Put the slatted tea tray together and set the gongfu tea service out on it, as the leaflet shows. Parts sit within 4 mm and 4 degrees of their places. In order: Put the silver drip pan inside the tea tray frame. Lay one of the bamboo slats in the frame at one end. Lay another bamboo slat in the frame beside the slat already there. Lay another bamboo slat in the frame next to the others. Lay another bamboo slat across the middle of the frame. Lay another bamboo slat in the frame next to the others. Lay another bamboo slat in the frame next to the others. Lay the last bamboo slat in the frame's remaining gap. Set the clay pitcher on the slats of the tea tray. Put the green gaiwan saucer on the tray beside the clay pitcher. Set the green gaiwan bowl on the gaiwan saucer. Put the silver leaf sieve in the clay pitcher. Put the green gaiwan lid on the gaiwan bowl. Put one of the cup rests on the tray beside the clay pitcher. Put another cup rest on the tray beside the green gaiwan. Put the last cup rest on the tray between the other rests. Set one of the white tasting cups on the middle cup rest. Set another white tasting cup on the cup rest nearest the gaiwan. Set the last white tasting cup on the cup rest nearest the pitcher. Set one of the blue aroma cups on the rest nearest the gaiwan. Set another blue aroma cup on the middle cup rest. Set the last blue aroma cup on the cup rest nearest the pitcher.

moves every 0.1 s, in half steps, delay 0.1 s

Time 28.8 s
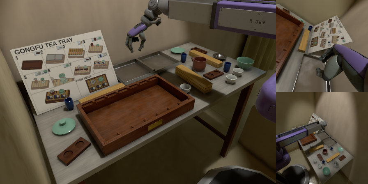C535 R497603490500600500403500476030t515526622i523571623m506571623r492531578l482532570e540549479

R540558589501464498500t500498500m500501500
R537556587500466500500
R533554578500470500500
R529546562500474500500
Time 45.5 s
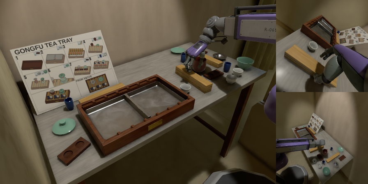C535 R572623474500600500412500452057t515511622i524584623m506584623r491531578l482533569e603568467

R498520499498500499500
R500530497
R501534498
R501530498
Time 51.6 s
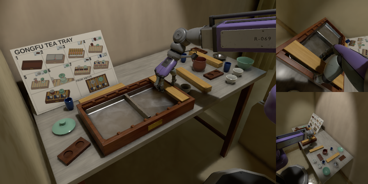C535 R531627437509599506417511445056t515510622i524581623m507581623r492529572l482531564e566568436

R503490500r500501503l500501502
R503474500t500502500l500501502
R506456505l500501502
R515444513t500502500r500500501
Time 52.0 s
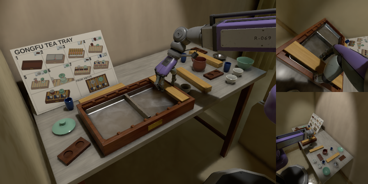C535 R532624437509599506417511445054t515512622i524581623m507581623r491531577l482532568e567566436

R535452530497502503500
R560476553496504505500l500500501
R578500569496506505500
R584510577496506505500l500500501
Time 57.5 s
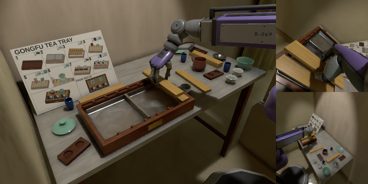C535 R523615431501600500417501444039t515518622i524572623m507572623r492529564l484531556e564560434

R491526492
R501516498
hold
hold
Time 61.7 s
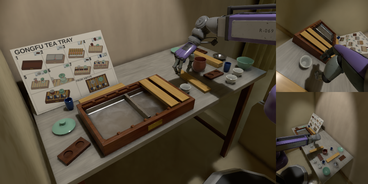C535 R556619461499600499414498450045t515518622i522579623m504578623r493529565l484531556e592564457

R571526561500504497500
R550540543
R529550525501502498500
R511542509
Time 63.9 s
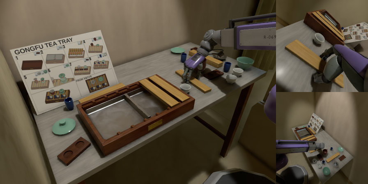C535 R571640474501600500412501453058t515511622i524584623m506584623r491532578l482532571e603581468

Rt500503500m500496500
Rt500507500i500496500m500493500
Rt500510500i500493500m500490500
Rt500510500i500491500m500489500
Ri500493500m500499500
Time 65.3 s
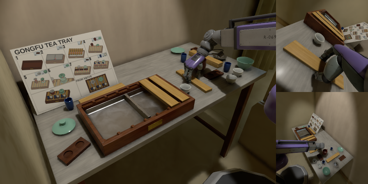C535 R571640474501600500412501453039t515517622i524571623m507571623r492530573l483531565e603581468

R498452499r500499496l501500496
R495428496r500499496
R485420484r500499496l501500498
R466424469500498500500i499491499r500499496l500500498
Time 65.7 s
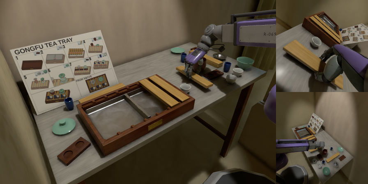C535 R571631473501600501412501453039t515516622i524571623m507571623r492529569l484530560e602574467

R445440453
R429462439499496502500
R421480432499496502500r500501497l500501499
R416488429499496502500
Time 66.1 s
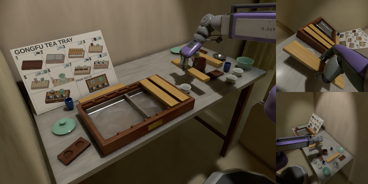C535 R560619465501600501413501451039t515516622i524570623m507571623r492528566l483530558e594563459

R416490429499496502500
R416492429499496502500
R416492429499496502500
R415492430
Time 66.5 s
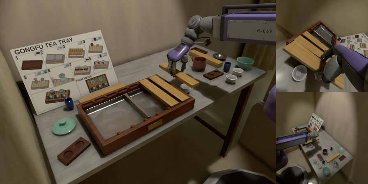C535 R543617450501600500414501449039t515516622i524570623m507571623r492529564l483531556e580562448

R415490430500496503500
R416490429500496503500
R416490429499496502500
R418492430499496502500
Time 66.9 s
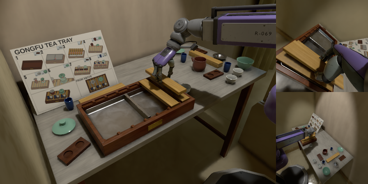C535 R525615435501600501416501446039t515516622i524570623m507571623r492529564l483531556e565560437

R426500439
R442516451497498503500
R465528470497498503500
R485530487
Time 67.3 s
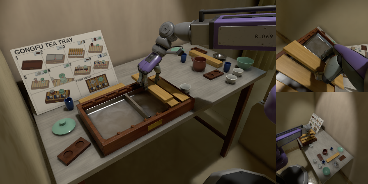C535 R510616422501600500417501444039t515516622i524570623m507571623r492529564l483531556e551561428

R497520497
hold
hold
hold
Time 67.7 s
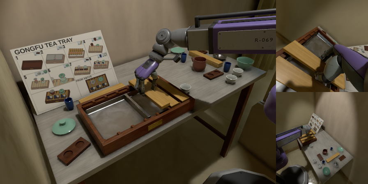C535 R508620420500600500417500444039t515516622i524570623m507571623r492529564l483531556e550565427

hold
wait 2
R500510500502502501500
R499522502503502500500
R499524502
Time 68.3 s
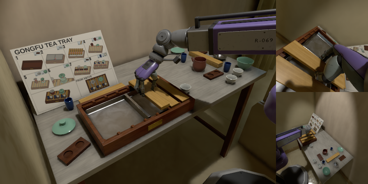C535 R507622421500600500417500445039t515516622i524570623m507571623r492529564l483531556e550566426

R502520501
R503516500
R503512500
hold
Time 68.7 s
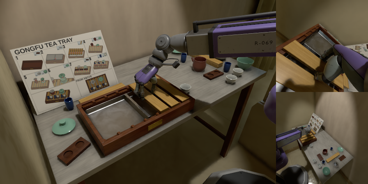C535 R507627421500600501417501445039t515516622i524570623m507571623r492529564l483531556e549570426

R502500501
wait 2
Rt499500500i500504500m500504500l502500500
Rt499500500i500503500m500503499
Rt500501500i499503500m501503499
Rt500501500i500504500m501504500
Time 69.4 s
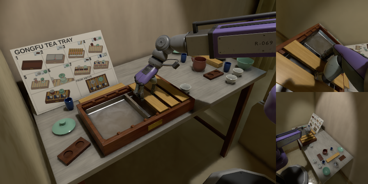C535 R507627421500600501417501445042t515516622i524573623m507574623r492529564l484531556e549570426

Rt500499500m500502501r499500500
Rt500499500r499500500
Rt500499500i501500500r500500499
R503500500t499500500r500500499
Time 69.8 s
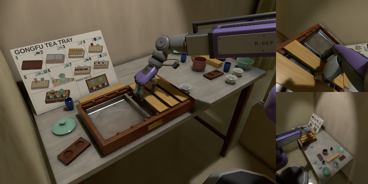C535 R507627421501600501417501445045t515516622i524577623m507576623r492529565l484531556e549570426

Rt499500500
Rt500500501
R502500501t501500500
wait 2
R502494501
R503488500
R503480500
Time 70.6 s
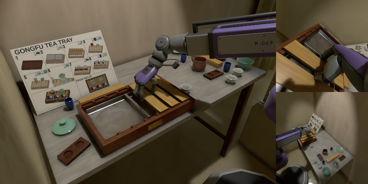C535 R507627421501600501417501445045t516516622i525577623m507576623r492529565l484531556e549570426

R503470503t500501500
R509454511i499500500m499500500
R522444524i498501500m498500500
R545458549
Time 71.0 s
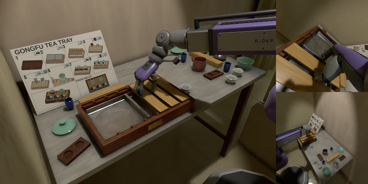C535 R508621422500600501417501445045t516517622i524577623m507576623r492529565l484531556e550565427

R564480573i498501500m498500500
R575494585i498500500
R579500589
R581502590
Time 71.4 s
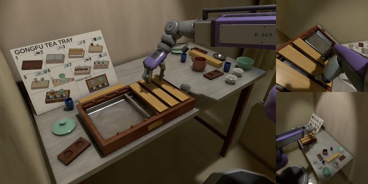C535 R519615434500600501417500445045t516517622i522578623m504576623r492529565l484531556e559561437

R580502592
R578502590
R578502590
R578502590
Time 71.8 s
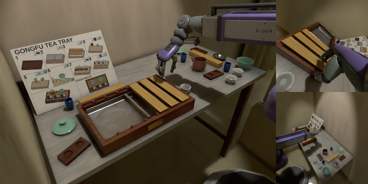C535 R533615451500600500417500445045t516517622i521577623m504576623r492529565l484531556e572561452

R578500590
R578502588
R579502589
R578502590
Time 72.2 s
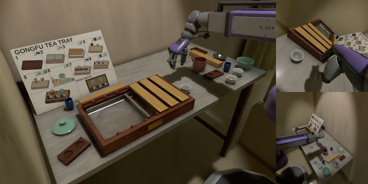C535 R551616471500600500417500445045t516517622i521577623m504576623r492529565l484531556e585562468

R578502590
R576502589
R578502590
R576500589500500500500
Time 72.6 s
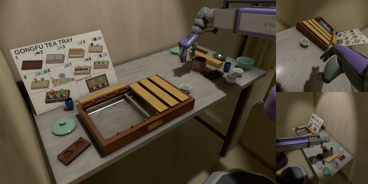C535 R567616490500600500417500445045t516517622i521577623m504576623r492529565l484531556e597562485

R579500589
R578502588
R576502589
R576500589
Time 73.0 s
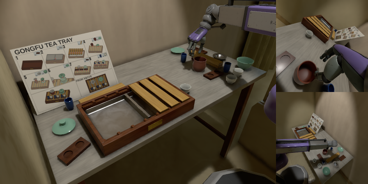C535 R583617508499600500417499445045t516517622i521577623m504576623r492529565l484531556e610563502

R576500589
R576504586
R570510581
R553530561
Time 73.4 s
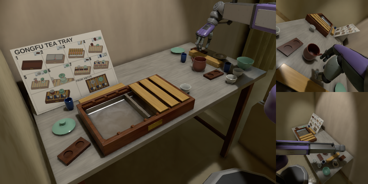C535 R598617526499600500417499445045t516517622i521577623m504576623r492529565l484531556e623564520

R534548537
R515548516
R506536505
hold
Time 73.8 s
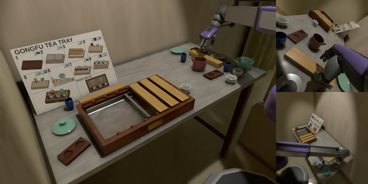C535 R606625536499600500417499445045t516517622i521577623m504576623r492529565l484531556e630571530

R500504497
R500498497
hold
hold
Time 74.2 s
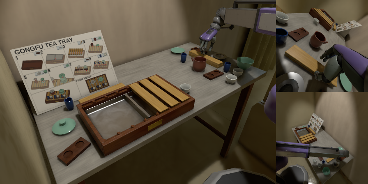C535 R606628536500600500417500445045t516517622i521577623m504576623r492529565l484531556e630573530

hold
hold
hold
R500498497
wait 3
R498510499498498499500t499496500i503505500m502507500r499503513l499501514
R497520497t499494500i503507500m502508500l498501514
R497528497l499502511
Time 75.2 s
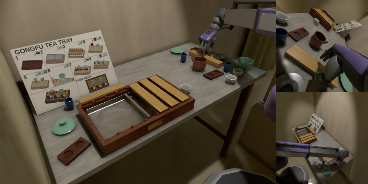C535 R606629536500600500417500444050t515515622i522580623m505580623r492530572l483531563e629573530

R500528497l499501505
R500526500
R500520500
R501512498
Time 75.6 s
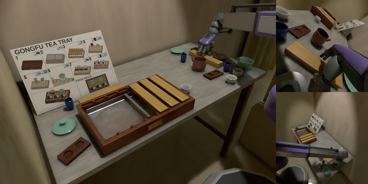C535 R606635536500600500417500444058t515511622i524584623m506584623r491532578l482532570e629579530

hold
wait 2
Rt500503500i500499500m500496500
Rt500506500i500496500m500493500
Rt500509500i500493500m500490500
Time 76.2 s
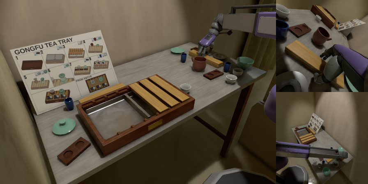C535 R606636536500600500417500444057t515511622i524584623m506583623r491532578l482532570e629580530

Rt500510500i500491500m500489500
Ri500492500m500495500
Rt500494500i500493500m500501500
Rt500498499m500496498
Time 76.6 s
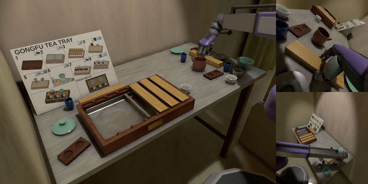C535 R606636536500600500417500444041t515519622i524575623m506575624r491532578l482532570e629580530

Rt501505498i499494499m500493498r500499497l501500498
Rt501513498i499492499m500491498r500499496l502499496
Rt501514497i499492498r500499496
Rt501515497i499490498m500491498r500499496l502500496
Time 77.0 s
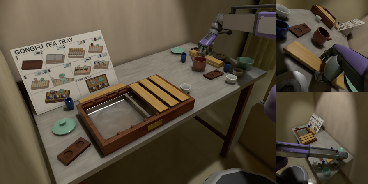C535 R606636536500600500417500444040t515516622i524571623m506572622r492531576l482531568e629580530

Rt501516497m500491498r500499496l502500496
R500488500r500499496l501500496
R500474500r500499496l501499496
R498452496r500499496l500499496
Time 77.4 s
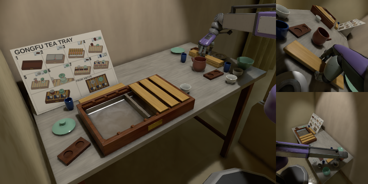C535 R606635536500600500417500444039t515516622i524571623m506571623r492530571l483531562e629580530

R497428492i499491499r500499496
R484416481r500499496l500500498
R467422461r500500496l501501498
R448444440
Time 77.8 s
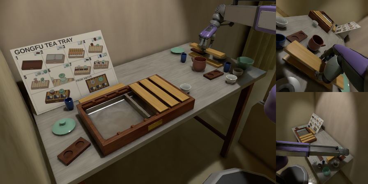C535 R604621533500600500417500444039t515516622i524570623m506571623r492528567l483530558e628569528

R435468426
R428488418r500500497
R427494416
R425496415
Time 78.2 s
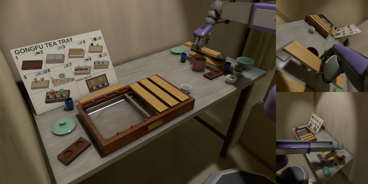C535 R590615518501600500417501444039t515516622i524570623m506571623r492529565l484531557e617562514

R425498415
R428498415
R427496414
R427496416
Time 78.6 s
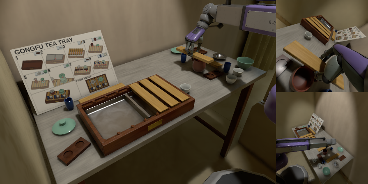C535 R575615501501600500417501444039t515516622i524570623m506571623r492529565l484531556e604561497

R427496416
R427496416
R425496415
R425498415
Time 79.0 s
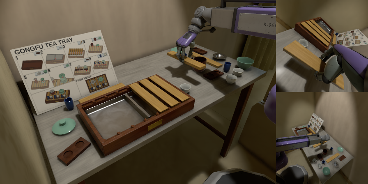C535 R559615483501600500417501444039t515516622i524570623m506571623r492529565l484531556e592561481

R427496416
R428496415
R427496416
R427496416
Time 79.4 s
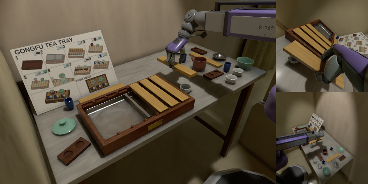C535 R544615466501600500417501444039t515516622i524570623m506571623r492529565l484531556e580560466

R427496416
R427498416
R427498416
R427496416
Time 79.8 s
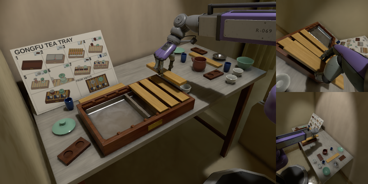C535 R528614448501600500417501444039t515516622i524570623m506571623r492529565l484531556e567560451

R428496418
R427496416
R427496416
R428496418
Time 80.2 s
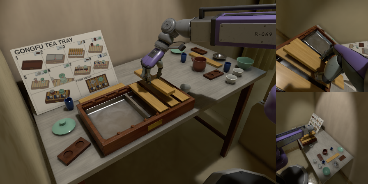C535 R513614431501600500417501444039t515516622i524570623m506571623r492529565l484531556e555560437

R429496420
R438504431
R450518444
R469528466
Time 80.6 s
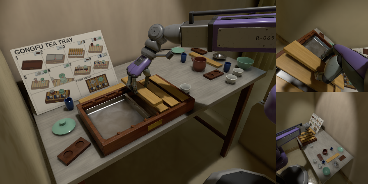C535 R499615415501600500417501444039t515516622i524570623m506571623r492529565l484531556e542560423

R486530485
R498520499
R502508501
hold
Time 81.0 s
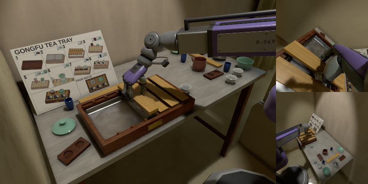C535 R496620412501600500417500444039t515516622i524570623m506571623r492529565l484531556e539565420

hold
hold
Rt502516497m499491497
hold
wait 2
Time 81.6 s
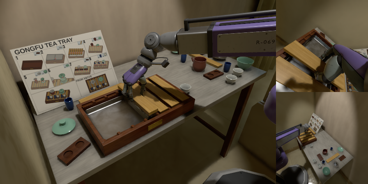C535 R495621412500600500417500444039t515516622i524570623m506570623r492529565l484531556e539566420

hold
R504498501
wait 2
R502496501
hold
R502498501
R500508500t500516497i500492499
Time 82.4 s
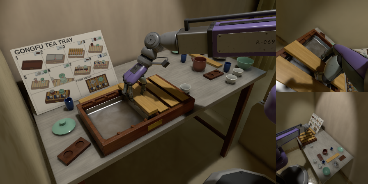C535 R496621412500600500417500444039t515516622i524570623m506570623r492529565l484531556e539566420

R497518500
R497522500
R500520500
R503516500
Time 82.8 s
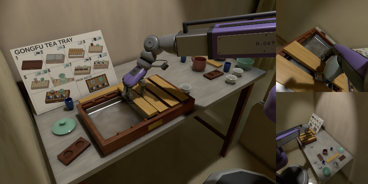C535 R495624412500600500417500444039t515516622i525570623m506570623r492529565l484531556e538568420

R503510500
R502504501
R502500501502498501500
hold
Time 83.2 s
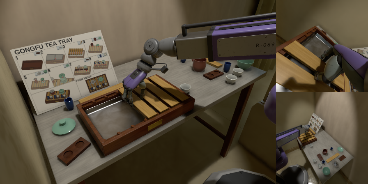C535 R495627412500600500417500444039t515516622i525570623m506570623r492529565l484531556e538571420

hold
Rt499500500i500504500m500504500r500501500l502500500
Rt499500500r500500499
Rt500501500i500504500m500503499r500499500
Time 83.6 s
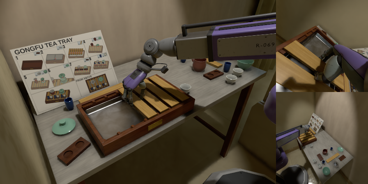C535 R495627412500600500418500443040t515516622i525571623m506571623r492529565l484531556e538571420

Rt500501500i501504500m500504500r500499500
Rt500501500i501502500m500502500
Rt499500500
Rt499500500i500499500r500501499
